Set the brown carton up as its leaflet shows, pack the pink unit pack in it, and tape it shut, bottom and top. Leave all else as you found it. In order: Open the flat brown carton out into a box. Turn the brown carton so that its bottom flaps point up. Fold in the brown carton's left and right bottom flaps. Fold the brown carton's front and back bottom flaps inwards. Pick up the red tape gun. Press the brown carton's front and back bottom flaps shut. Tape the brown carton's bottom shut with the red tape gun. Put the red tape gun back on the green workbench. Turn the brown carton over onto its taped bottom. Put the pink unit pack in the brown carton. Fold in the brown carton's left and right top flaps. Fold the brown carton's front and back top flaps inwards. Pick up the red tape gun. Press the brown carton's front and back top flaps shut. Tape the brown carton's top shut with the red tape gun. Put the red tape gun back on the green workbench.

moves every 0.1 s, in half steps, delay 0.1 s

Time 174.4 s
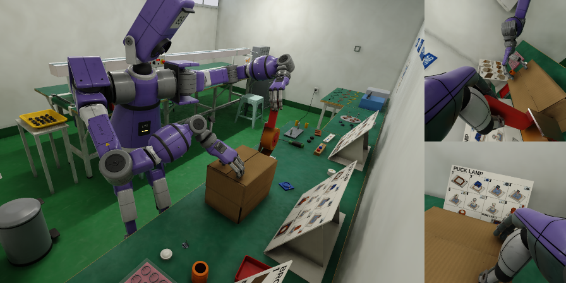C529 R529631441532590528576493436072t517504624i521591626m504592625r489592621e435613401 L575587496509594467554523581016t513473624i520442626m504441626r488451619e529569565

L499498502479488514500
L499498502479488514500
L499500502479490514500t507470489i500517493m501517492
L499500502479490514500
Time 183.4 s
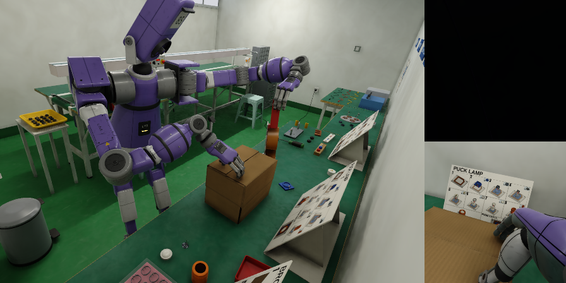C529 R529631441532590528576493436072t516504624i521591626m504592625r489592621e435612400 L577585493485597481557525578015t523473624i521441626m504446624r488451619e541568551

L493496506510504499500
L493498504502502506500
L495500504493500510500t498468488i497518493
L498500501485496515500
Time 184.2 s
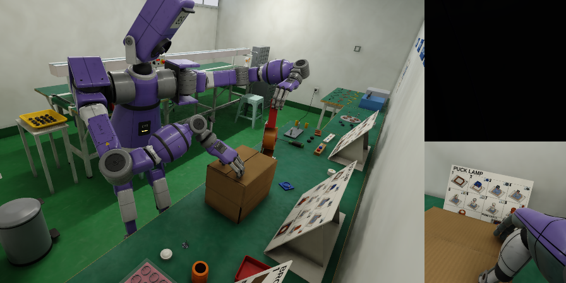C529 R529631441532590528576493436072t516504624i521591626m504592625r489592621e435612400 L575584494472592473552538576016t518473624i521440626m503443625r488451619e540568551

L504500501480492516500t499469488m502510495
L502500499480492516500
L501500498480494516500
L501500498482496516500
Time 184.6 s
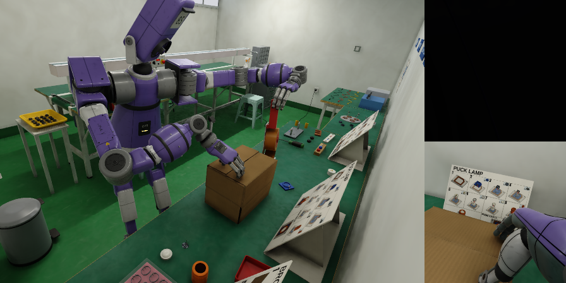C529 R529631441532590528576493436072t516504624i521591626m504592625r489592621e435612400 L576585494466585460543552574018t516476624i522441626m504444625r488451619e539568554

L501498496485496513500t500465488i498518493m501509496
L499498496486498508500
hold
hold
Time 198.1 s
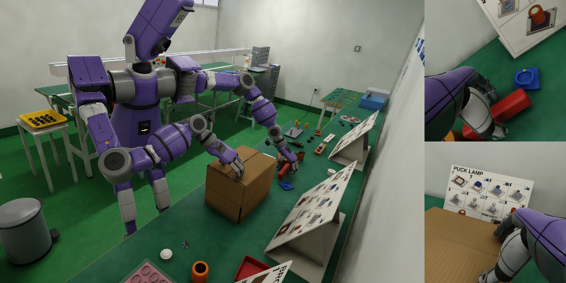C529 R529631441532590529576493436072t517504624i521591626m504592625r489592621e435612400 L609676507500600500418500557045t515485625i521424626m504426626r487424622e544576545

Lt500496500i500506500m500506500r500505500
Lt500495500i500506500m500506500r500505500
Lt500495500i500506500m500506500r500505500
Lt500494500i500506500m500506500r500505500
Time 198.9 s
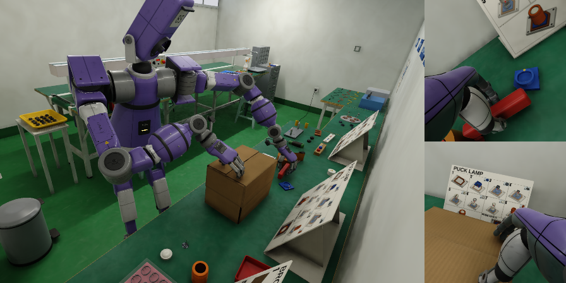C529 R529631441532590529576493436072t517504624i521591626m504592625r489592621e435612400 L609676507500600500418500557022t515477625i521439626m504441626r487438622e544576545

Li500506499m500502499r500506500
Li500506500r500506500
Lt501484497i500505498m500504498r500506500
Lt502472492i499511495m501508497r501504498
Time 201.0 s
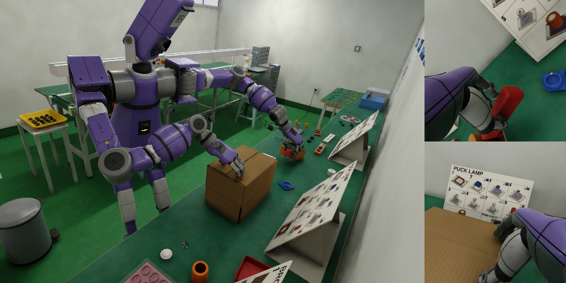C529 R529631441532590529576493436072t517503624i521591626m504592625r489592621e435612400 L615650515514597518418501557016t517476625i526445625m503445626r488448621e534572560

L529442537518500491500
L533444543518500489500r500501500
L533448545516500489500
L534452546512500492500
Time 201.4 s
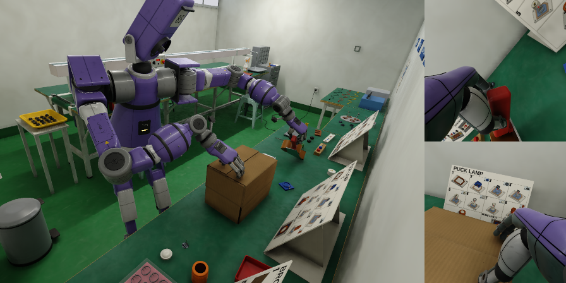C529 R529631441532590529576493436073t517503624i521591626m504592625r489592621e435612400 L621637524521593530418501557015t516475625i523445625m503445626r488449620e532570562

L534454547509500495500
L530452541e500504500
L526444534t502467487i497518492m502512494r500501500e498508501
L519436524502502499500e498504501
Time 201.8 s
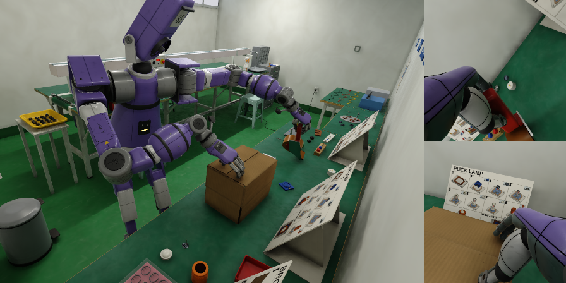C529 R529631441532590529576493436073t517503624i521591626m504592625r489592621e435612400 L628627534524590535418500557013t517473624i522445625m503445626r488450620e531570563

L510432512502504499500e500496500
L499436502502508501500i494518491r500501500
L488446495501516502500
L480460489499526504500
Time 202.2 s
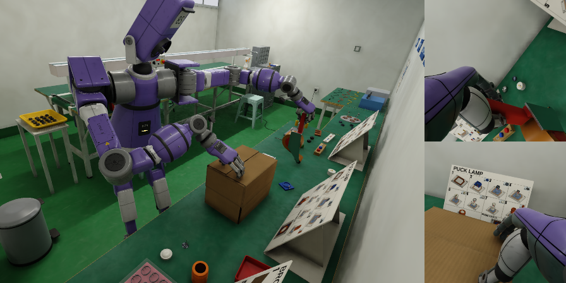C529 R529631441532590529576493436073t517503624i521591626m504592625r489592621e435612400 L630614537525590535420500560012t517472624i525447624m505445627r488452620e531570563

L475472484500532506500
L469476480498534507500i497517492r500501500
L467478480498536507500
L467480480498538509500
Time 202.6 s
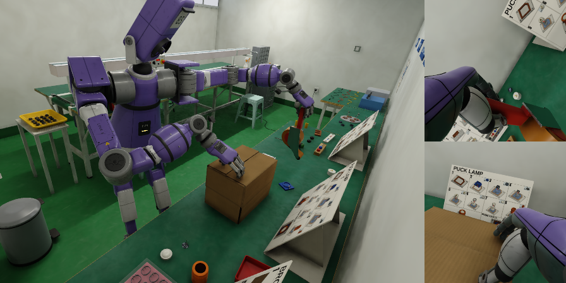C529 R529631441532590529576493436073t517503624i521591626m504592625r489592621e435612400 L625607534529592527434498575013t518473625i520444625m505445626r488452620e528570566

L469480480496538509500t499467487i503516493m500510494r500501500
L469478480496538509500
L470480482498538509500t496467487i503518493
L469480480498538507500i502520492
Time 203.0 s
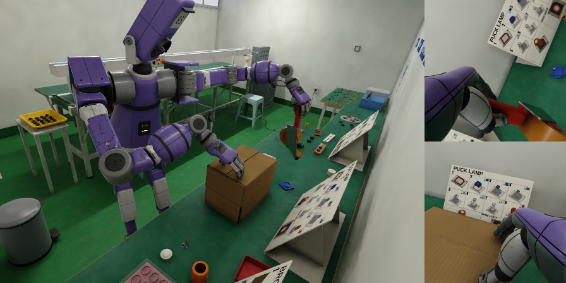C529 R529631441532590528576493436073t517503624i521591626m504592625r489592621e435612400 L618603530530594517457497590014t520473625i518442625m504446626r488453620e527571566

L469480480498536507500
L469478480498538509500t496468487i501522490
L469478480498538509500
L470480482498536509500
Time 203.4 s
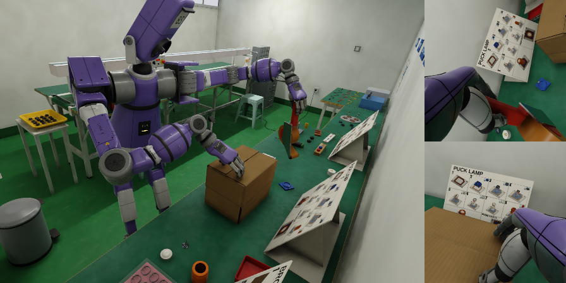C529 R529631441532590528576493436073t517503624i521591626m504592625r489592621e435612400 L611599525529595507484498599015t518473625i517441626m504444626r488454620e529570565

L469480480498538509500t496468487i504521492m501512494
L471480479498538509500
L471478479498538507500
L470480482498536507500
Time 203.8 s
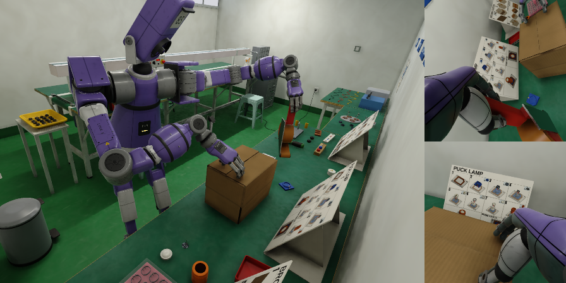C529 R529631441532590529576493436073t517503624i521591626m504592625r489592621e435612400 L605595521524597497512500599016t514475624i524444626m504443626r488454620e532570562

L469480480498538509500t504465487i495516492m500514493
L471480479498538509500
L471480479498538509500t507465487m500515492
L471478479498536509500
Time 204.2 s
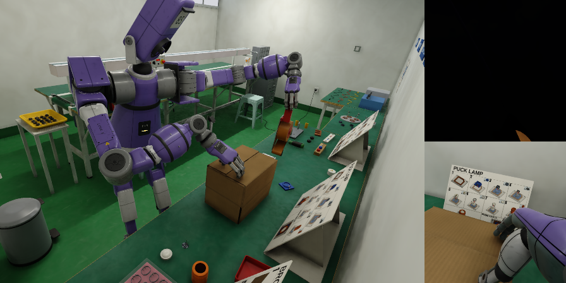C529 R529631441532590529576493436073t517503624i521591626m504592625r489592621e435612400 L598591516517598489539503592015t510475624i527447625m504443627r488454620e536568557

L472480481498534507500t508464487i493516492
L477484484499528504500
L482490488499522504500t509463486i495516492
L486492487499518504500i501516493
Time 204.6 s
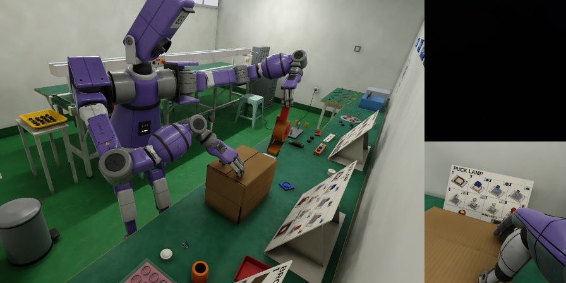C529 R529631441532590528576493436073t517503624i521591626m504592625r489592621e435612400 L592587512510598484559507580016t512476625i519445625m502445625r488454620e540567552

L483494484499518504500
L475502478499518504500t501464486m503510495
L470512469499514504500i498520491e493496510
Re497504503 L467526464499508502500i496521490e486494523
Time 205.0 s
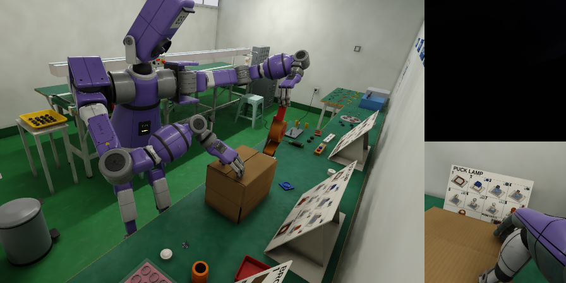C529 R529631441532590528576493436073t517503624i521591626m504592625r489592621e435612400 L587586509504598482570510571016t517475625i523443626m503445625r488454620e541567551

L470528467499504502500
L482518480
hold
Lt505465487
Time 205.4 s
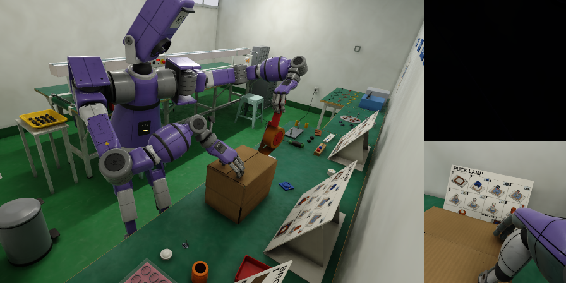C529 R529631441532590529576493436072t517504624i521591626m504592625r489593621e435612400 L581591502502598481573512568016t514475625i524445625m505444626r488454620e538566554

hold
L499498498500496500500
L493496490499492498500
L486492481499488496500
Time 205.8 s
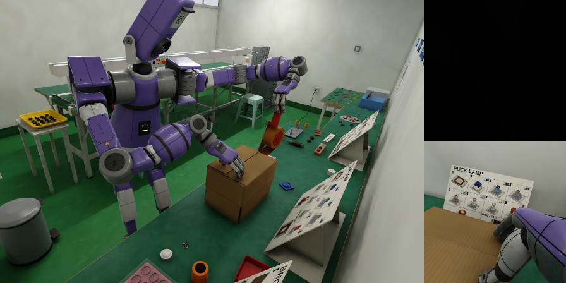C529 R529631441532590528576493436073t517503624i521591626m504592625r489592621e435612400 L581591502502598481572512569016t514475625i524445625m505443626r488454620e538566555

L481492476498486494500t506464487i495521490
L481492478498486494500
L481492478499486496500
L484492482499488498500
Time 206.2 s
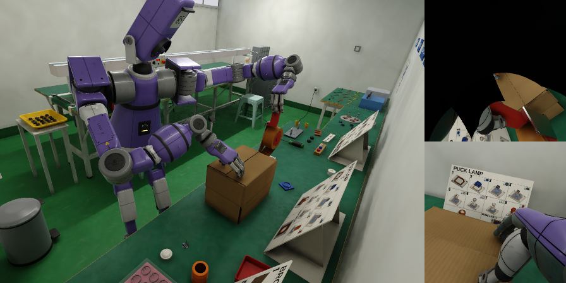C529 R529631441532590528576493436073t517503624i521591626m504592625r489592621e435612400 L578590498507598481565510575016t515475625i523444626m505444626r488454620e534566559

L490494488t505465486i497521490
hold
hold
L499496498501508498500
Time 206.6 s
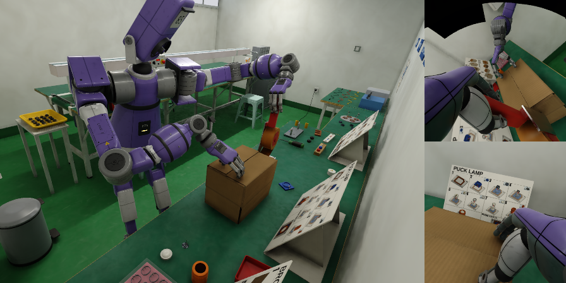C529 R529631441532590529576493436073t517503624i521591626m504592625r489592621e435612400 L576589495509598481561510578016t517475625i523444626m505444626r488454620e533565561

L498494499505518496500
L499492496508520498500
L499492496506518498500
L497494497497512505500
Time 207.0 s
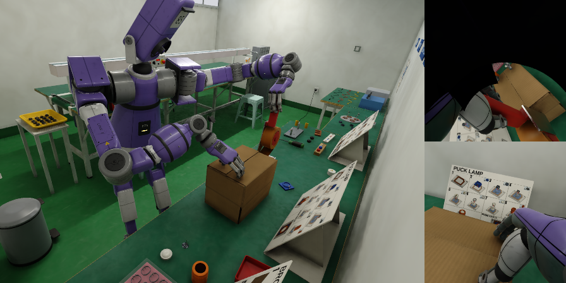C529 R529631441532590529576493436073t517503624i521591626m504592625r489592621e435612400 L575588495509598482569507572016t517475625i523444626m505444626r488454620e535565558

L499496498489506513500
L502500499485502519500
L502500499485500519500
L502500499482500518500i496522489m500512494
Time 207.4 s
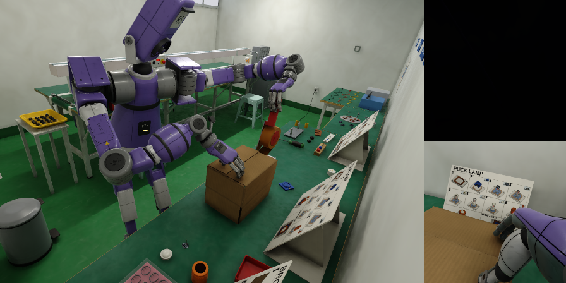C529 R529631441532590528576493436073t517503624i521591626m504592625r489592621e435612400 L575588495500597476572516567016t517474625i523443626m505444626r488454620e537566556

L502500501482498518500
L503500503483496519500
L502500501485494519500t504468488m500515492
L500498500484492517500
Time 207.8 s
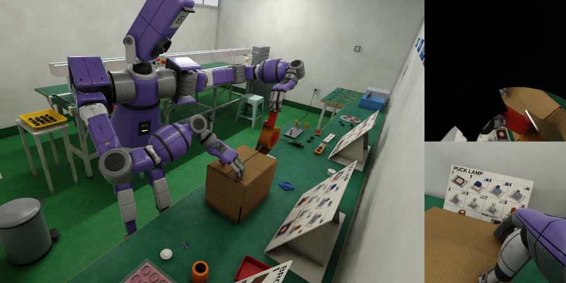C529 R529631441532590528576493436073t517503624i521591626m504592625r489592621e435612400 L575588495489593465568533565016t515473624i522442626m505442627r488454620e537566557

L500498500483490515500t508467487m500516491
L498500501484488517500t509465487i498521490
L498500501484488517500t510464487i498519491r501502499
L498498499487492512500t511463487i499517493
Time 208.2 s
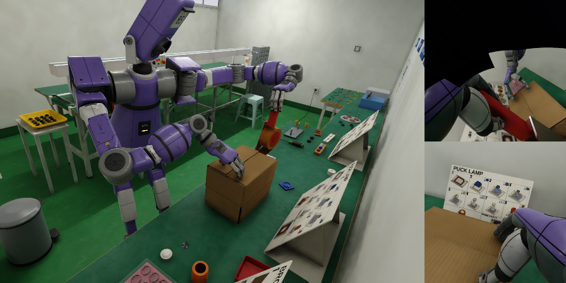C529 R529631441532590528576493436073t517503624i521591626m504592625r489592621e435612400 L575588495484588456560545567017t512476624i521445625m504443627r488452621e535566559

L499498496t513461486i501513495r501503499
hold
Li499514494m501514492r500502499
hold
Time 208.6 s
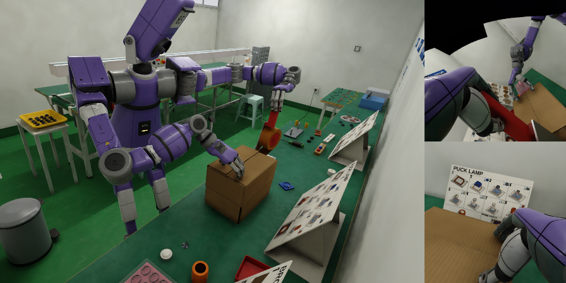C529 R529631441532590528576493436073t516503624i521591626m504592625r489592621e435612400 L575588495483586452556548567018t511478624i520446625m504444627r488452621e534566560

Lt514460486i501513495
L496498495495502505500
L496496495502500499500
L496496495509500493500t514460486i499515493
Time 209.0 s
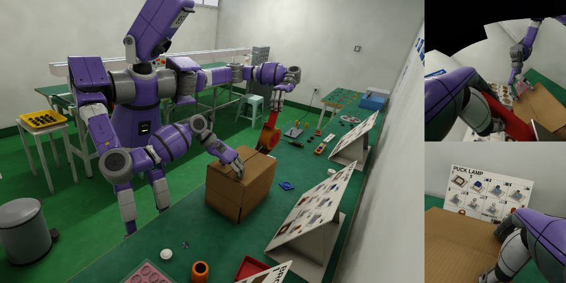C529 R529631441532590528576493436073t516503624i521591626m504592625r489592621e435612400 L575588495484587453556547568018t512478625i521446625m503443627r488453620e534566560

L496496495512500490500
L498496494512500492500i498517492m502514492
L502496493507500496500t508462486i497519491
L508498491t505463486i496521490
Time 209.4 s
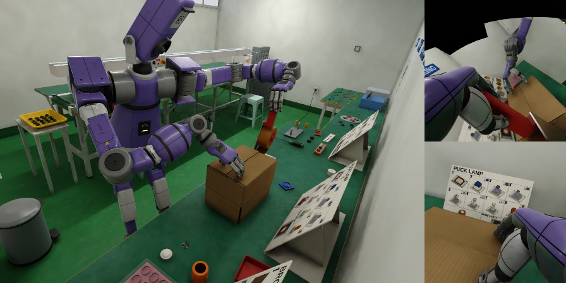C529 R529631441532590528576493436073t517503624i521591626m504592625r489592621e435612400 L575588495491592462560536572017t521477625i525444625m504445626r488454620e533565560

L510498491
L510498491t502463486i499518492m501511494
L506498492493496506500i501516493
L503498497488494510500
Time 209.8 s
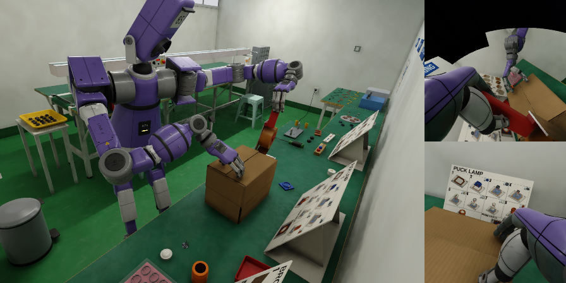C529 R529631441532590528576493436073t517503624i521591626m504592625r489592621e435612400 L577588493491592463560535572017t520477625i519444625m504446626r488454620e535565558

L500498500485494513500
L500500500485494513500t503463486i499518492
L500500500485494513500
L500500500485494513500
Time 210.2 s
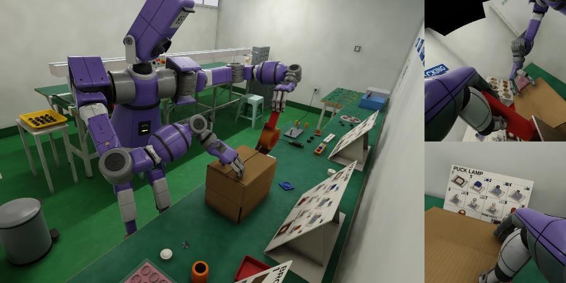C529 R529631441532590528576493436073t516503624i521591626m504592625r489592621e435612400 L577588493487588454554545571018t515477625i524445625m505443627r488454620e534566559

Lt508462486i495518491m500515491
hold
Lt512461486m500517491
hold
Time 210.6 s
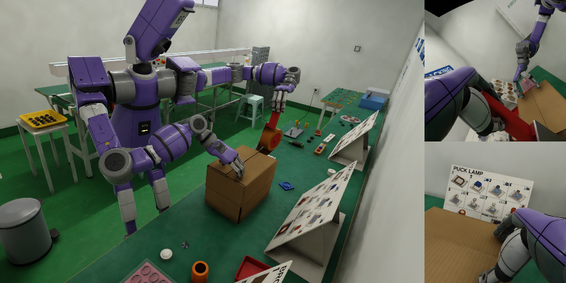C529 R529631441532590528576493436073t517503624i521591626m504592625r489592621e435612400 L577588493485586451551549570018t512478625i524447624m504442627r488454620e533566560

hold
L495496491493496506500t513461486m503518490
L492496488491490507500
L490496486491488507500
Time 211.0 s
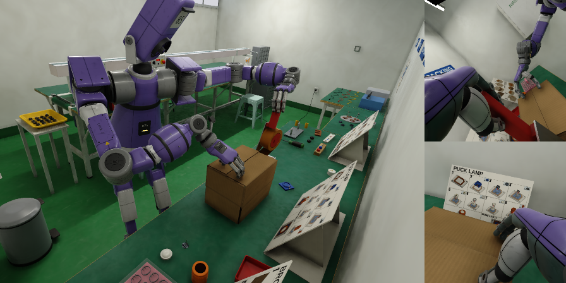C529 R529631441532590528576493436073t516503624i521591626m504592625r489592621e435612400 L576588493486585450549550571018t512478625i524447624m506442627r488454620e533565561

L490496486491490507500t515460485i495516492m497515491
L493496490491494507500
Lt517460485i494516492m497517490
Lt517460485i492518491m500520489
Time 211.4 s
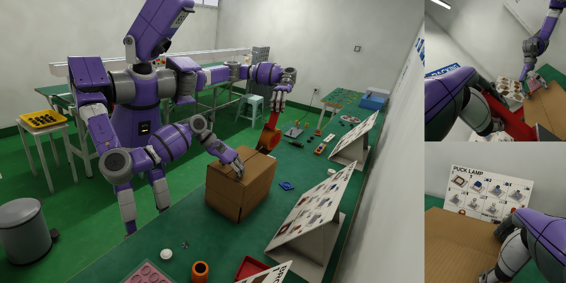C529 R529631441532590528576493436073t516503624i521591626m504592625r489592621e435612400 L575588491488584447544552573018t511478625i528448624m504440628r488453620e530565564

Lt518460485i493517491m501520488
Li497515493m503520488
Li498514494
L496498495t520459484m497516491r501502499
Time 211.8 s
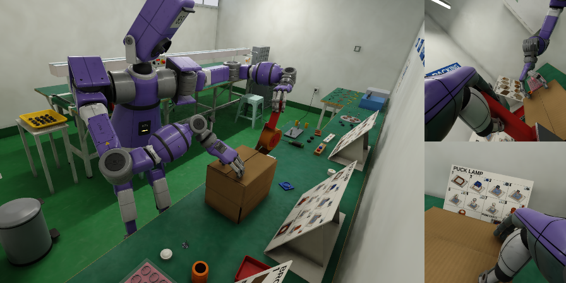C529 R529631441532590528576493436073t516503624i521591626m504592625r489592621e435612400 L575588491489584447544552573019t510478624i521447624m506442627r487452620e530565564

L493496490495498505500i499512495m500518490
L487494485493496504500e492508508
L484492482493496504500e492512508
L484488482493496504500e492512508
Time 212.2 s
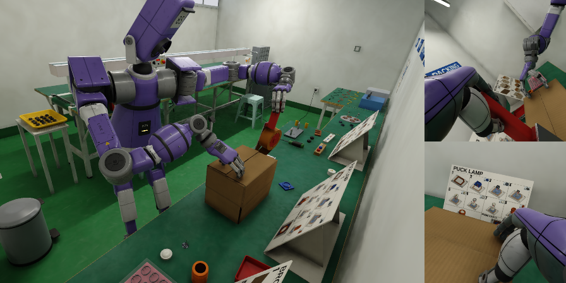C529 R529631441532590528576493436073t516503624i521591626m504592625r489592621e435612400 L574587490491584447544551574020t510479624i520447624m504442627r487452620e529565565

L484484482493496504500
L484480482491498505500
L484478482491498505500
L486476481491498505500
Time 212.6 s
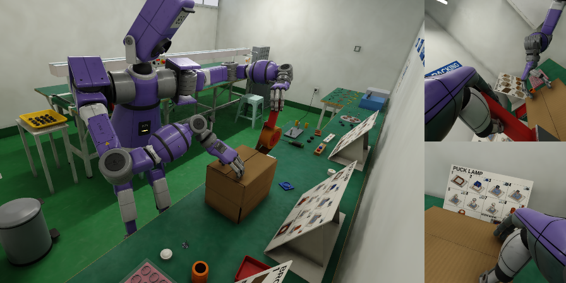C529 R529631440532590528576493436073t515503624i521591626m504592625r488592621e435612400 L572585487494585448543549576020t509480624i520447624m504442627r487452620e528566566

L484476482491498507500i500510496r502504499
L484478482491500507500
L484476482491500507500
L484478482491498507500i498511495r502504498
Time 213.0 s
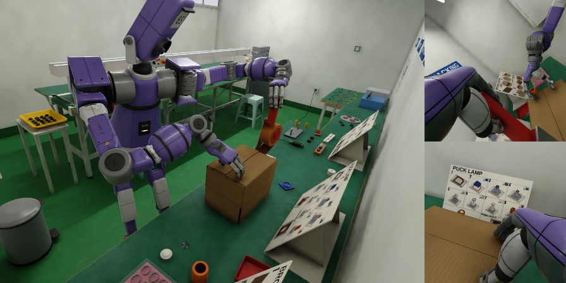C529 R529631440532591528576493435073t515503624i521591626m504592625r488592621e435612400 L570581485497586449544546577020t509480624i521447624m504442627r487451621e527565567

L489484484
hold
Li500509497m501517490r502505497
Li500508498r501505497
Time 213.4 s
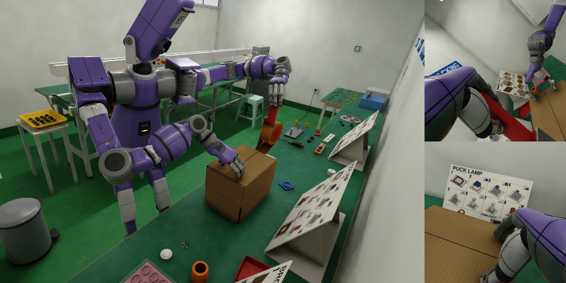C529 R529631440532591528576493435073t514503624i521591626m504592625r488593621e435612400 L569579483499587450543545578021t508481624i520448623m504443627r488452621e527565567

L496498495
L499504498488502510500i499511496r500501500
L502512501487502512500
L505518503485502513500
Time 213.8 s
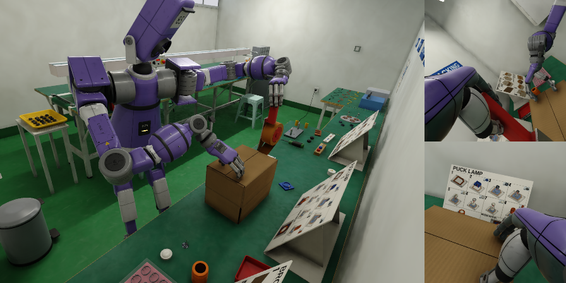C529 R529631440532591528576493436073t515503624i521591626m504592625r488593621e435612400 L569579484498586449543546577022t508482624i520446624m502443627r488454619e527565567

L505518505485500513500
L505518505487500512500
L503518503487502512500
L503518503487502512500i500510496r500499500e502518499
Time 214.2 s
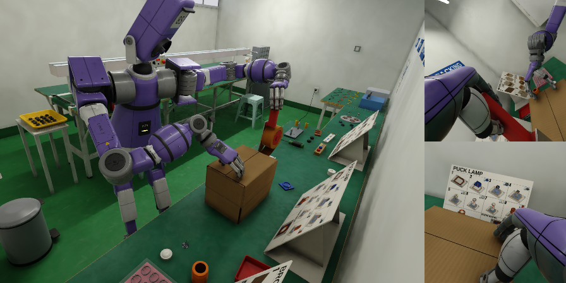C529 R529631441532590528576493436073t515503624i521591626m504592625r488593621e435612400 L571584486497584447541550576022t508482624i520447624m502443627r488454620e526566568

L503518503487502512500e502522499
L502510499489502512500
Lr501501500
hold
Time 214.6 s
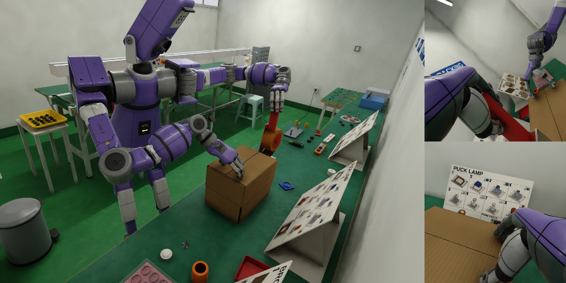C529 R529631441532590528576493436073t515503624i521591626m504592625r489593621e435612400 L572587487495583444540553575021t508482624i521447624m502443627r488453620e526568568

L494498493
L493496491
L487488489497504505500
L479480485502506501500
L477476484506506498500m503517489r500502499
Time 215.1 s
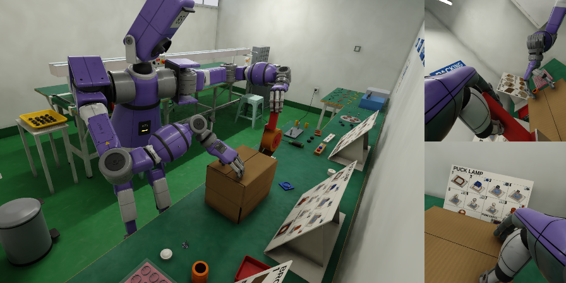C529 R529631441532590528576493436073t515503624i521591626m504592625r489593621e435612400 L572586487495584446541551576021t509482624i521447624m502444627r488454620e526568568

L477476484506504498500
L479474483508504498500
L481474483507504496500i498510496r500498501
L484474480509504495500
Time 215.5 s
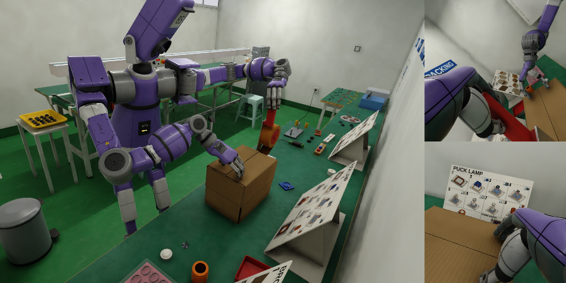C529 R529631441532590528576493436073t515503624i521591626m504592625r489593621e435612400 L568582485499589454546541579021t512482625i521447624m502444626r488456619e527566567

L483476478510504497500
L483478476510504497500i500509497r500500499
L483480476511504495500
L480482472512504492500
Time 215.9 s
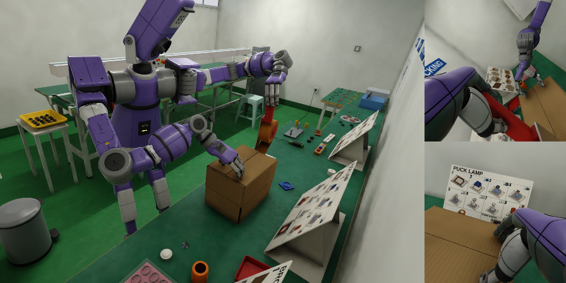C529 R529631441532590528576493436073t515503624i521591626m504592625r489593621e435612400 L565578481504593464551529581021t516482625i520447624m502446625r488454620e530565564

L477486471510504493500t514456484i499511496m502514491r500499501
L475490470510504493500
L475492470513502494500t510457484m500512492
L475492470513502494500
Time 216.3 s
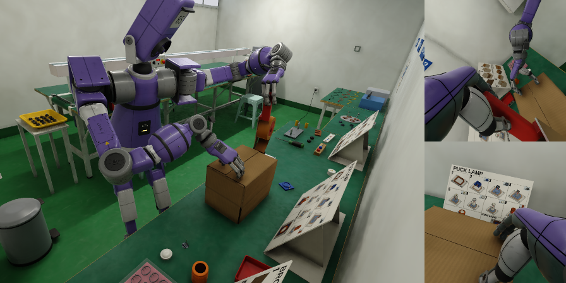C529 R529631441532590528576493436073t515503624i521591626m504592625r489593621e435612400 L561575477511596475556515582020t522482625i520447624m509447624r488453620e534565559

L477494469512502492500t506457485i500509497r500501500
L476496467510502493500
L476496467510502493500
L475498470510500493500t504458485i499511496
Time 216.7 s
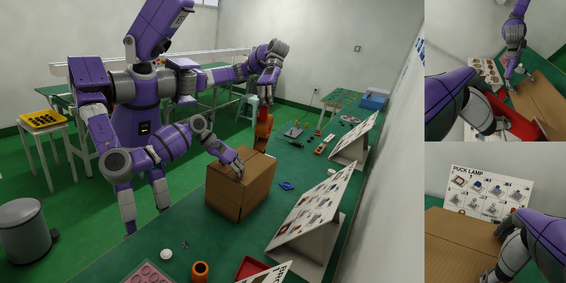C529 R529631441532590528576493436073t515503624i521591626m504592625r489593621e435612400 L556575471518597487558501582019t522481625i521446625m506447624r488454620e539565553

L475498472510500493500
L477500471509500495500
L480502472507500496500t503458485m499511493r500499500
L480502474505500496500
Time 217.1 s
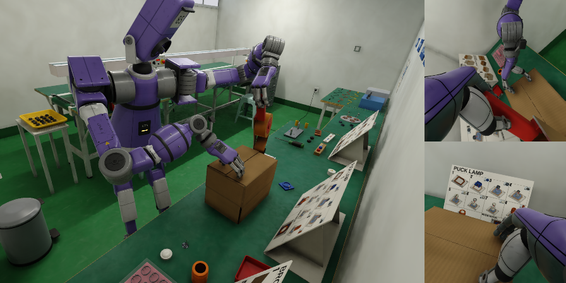C529 R529631441532590528576493436072t516504624i521591626m504592625r489593621e435612400 L552575466524597496558489581019t522480625i520446625m506447624r488454620e544566545

L480500472503500497500
L480498474t502459485r500501500
L483498478
L490500486
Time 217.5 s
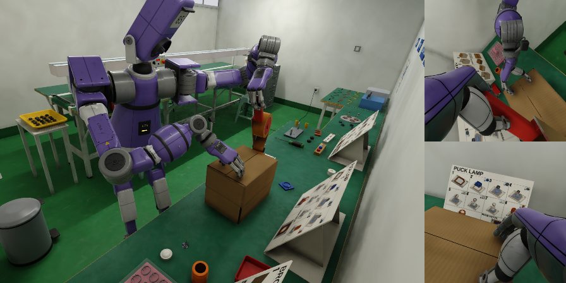C529 R529631441532590528576493436072t516503624i521591626m504592625r489593621e435612400 L548575461528596500558483580019t521480625i520446625m507446624r488453620e547566538

hold
Lt502459485r500499500
hold
L501502498
L504502491
